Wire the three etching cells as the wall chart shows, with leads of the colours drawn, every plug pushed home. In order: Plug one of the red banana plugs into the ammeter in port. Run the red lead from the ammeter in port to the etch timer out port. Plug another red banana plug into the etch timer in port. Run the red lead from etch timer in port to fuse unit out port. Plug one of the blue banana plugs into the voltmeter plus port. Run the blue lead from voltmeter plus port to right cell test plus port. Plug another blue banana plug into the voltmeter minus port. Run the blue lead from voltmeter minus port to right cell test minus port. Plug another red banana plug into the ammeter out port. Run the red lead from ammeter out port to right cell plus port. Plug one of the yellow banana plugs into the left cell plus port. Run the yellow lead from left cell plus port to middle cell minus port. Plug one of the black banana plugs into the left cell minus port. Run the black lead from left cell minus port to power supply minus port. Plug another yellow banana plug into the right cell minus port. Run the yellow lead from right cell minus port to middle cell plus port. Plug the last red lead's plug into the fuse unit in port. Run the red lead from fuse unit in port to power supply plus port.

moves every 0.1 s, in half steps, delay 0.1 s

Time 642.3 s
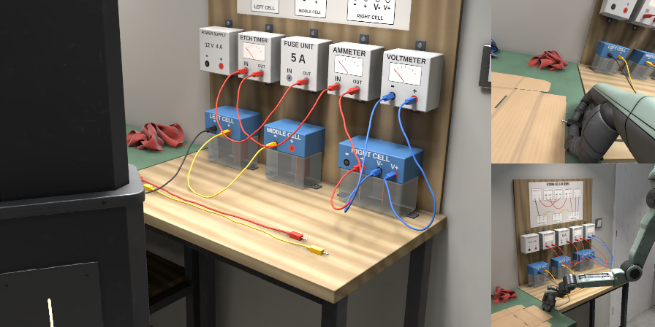C519 R402647649482592534588500548000t521542627i524568631m508553582r486548573e413587530

R521428514500516504500t503508497i502491495m500500496r500501497
R536416524497528508500m500500497r500501497
R549410533497538510500m500501497
R559412534499544510500t502510496i501490494r500501498
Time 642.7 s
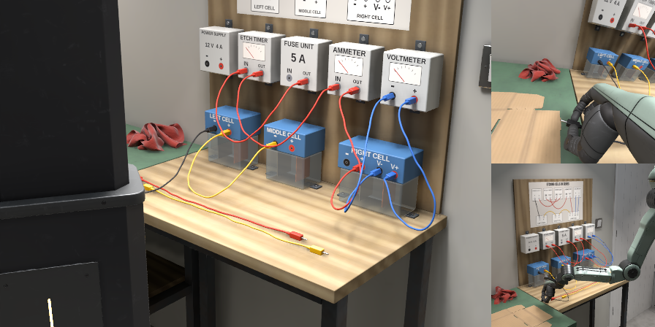C519 R405635651483592535592502539000t522542628i525568631m508553578r486550570e413585534

R567416531501548512500t502512495i502488493m500501499r500502499
R572420525501550514500t502513494i503487492
R572426523503550514500t503515493i503485491
R574432523505550515500t503517491i503484489
